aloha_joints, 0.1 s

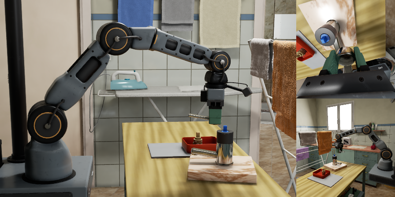R joints -10 33 75 0 71 24, 584 97 198, 0 0 -100, -23 -97 0, 41. Torso joints 505. Base. Camera 272 -1264 493, 7 98 -16, 100 -7 0
[-0.183, 0.584, 1.313, 0.000, 1.246, 0.415, 0.43, 0.505, 0.000, 0.000, 0.000]

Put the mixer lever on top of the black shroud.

[-0.224, 0.725, 1.076, 0.005, 1.336, 0.457, 0.33, 0.505, 0.000, 0.000, 0.000]
